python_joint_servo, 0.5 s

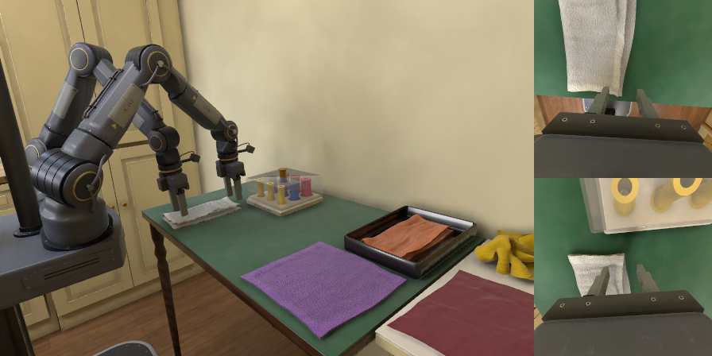R joints -27 51 -23 86 -3 46 13, 542 -111 60, 6 1 -100, 0 -100 -1, 50. L joints -57 52 -10 102 -13 40 60, 343 -111 62, 8 0 -100, 0 -100 0, 49. Torso joints 495. Base. Camera -14 -1052 412, 58 77 -27, 79 -61 -7
right.servo_j([-0.469, 0.890, -0.408, 1.502, -0.052, 0.796, 0.227])
right.gripper.move(0.050)
left.servo_j([-0.996, 0.912, -0.180, 1.777, -0.223, 0.692, 1.045])
left.gripper.move(0.049)
torso.move(0.495)
base.move(0.000, 0.000, 0.000)

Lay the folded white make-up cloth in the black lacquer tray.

right.servo_j([-0.622, 0.960, -0.413, 1.475, -0.046, 0.755, 0.385])
right.gripper.move(0.043)
left.servo_j([-0.960, 0.774, -0.279, 2.016, -0.312, 0.530, 1.003])
left.gripper.move(0.042)
